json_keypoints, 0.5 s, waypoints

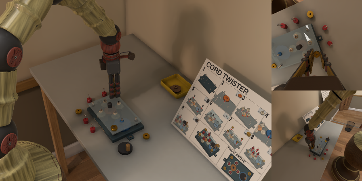R 536 319 70, 1 0 -100, 26 97 0, 24. Base. Camera 42 -740 1034, 38 67 -64, 87 -50 -1
{"arm": {"points": [534.8, 318.7, 189.8, 529.9, 297.7, 69.7, 541.5, 340.2, 69.8]}, "base": [0.0, 0.0, 0.000]}

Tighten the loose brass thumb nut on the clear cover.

{"arm": {"points": [535.1, 318.0, 189.7, 525.9, 316.2, 69.7, 545.5, 320.7, 69.8]}, "base": [0.1, 0.1, 0.000]}
